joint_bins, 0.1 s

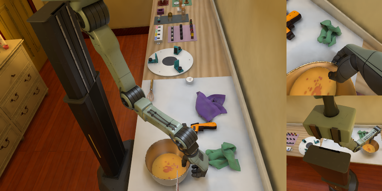R joints 36 20 78 7 -89 -38, 513 -282 59, -43 -2 -90, 90 5 -43, 30, tips 20 31 148, 27 80 150, 5 81 150, -16 80 146. Torso joints 834. Base. Camera 567 -818 1074, -27 67 -70, 96 25 -14

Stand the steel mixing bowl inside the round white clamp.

128 128 128 128 128 128 54 128 135 127 128 125 127 129 126 128 128 128 128 128 128 128 128
